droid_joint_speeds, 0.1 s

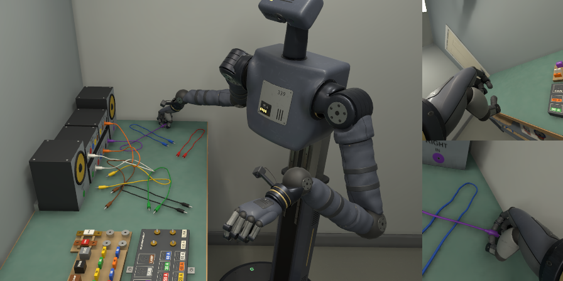R joints -43 26 65 73 42 -42 26, 29 -775 -5, 14 0 -99, 5 -100 0, 3, tips 18 33 106, 18 59 108, 6 43 74, -10 40 66, -21 39 60. L joints 2 27 -2 134 8 -62 23, 528 260 263, 58 0 -82, -82 0 -58, 9, tips 18 -30 106, 18 -65 108, 7 -43 74, -10 -40 66, -21 -39 59. Torso joints 832. Base. Camera 1036 760 929, -57 -66 -48, -76 64 2

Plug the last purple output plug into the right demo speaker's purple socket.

[0.00, -0.01, 0.00, 0.01, -0.01, 0.00, 0.01, 1.00, -0.001, 0.067, -0.031, 0.009, -0.053, -0.031, 0.000, 0.000, -0.010, 0.000, 0.000, -0.010, 0.000, 0.000, 0.000, 0.00, 0.00, 0.01, 0.00, 0.01, 0.01, 0.00, 0.90, 0.000, 0.000, 0.000, 0.000, 0.000, 0.000, 0.000, 0.000, 0.000, 0.000, 0.000, 0.000, 0.000, 0.000, 0.000, 0.000, 0.000, 0.000, 0.00]
